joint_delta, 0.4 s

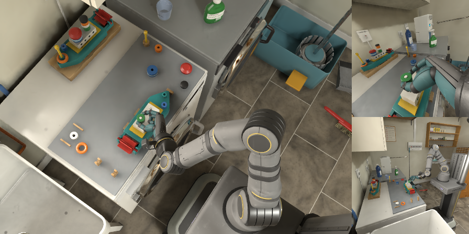R joints 54 33 62 139 50 -66 27, 501 -47 129, 82 13 -56, 15 -99 0, 13, tips 14 22 104, 13 56 105, 6 38 53. Torso joints 579. Base. Camera 244 220 1264, 14 -28 -95, -82 -57 5

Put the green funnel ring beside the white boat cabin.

R442582423489430445534487t501509498i501491497m500500500
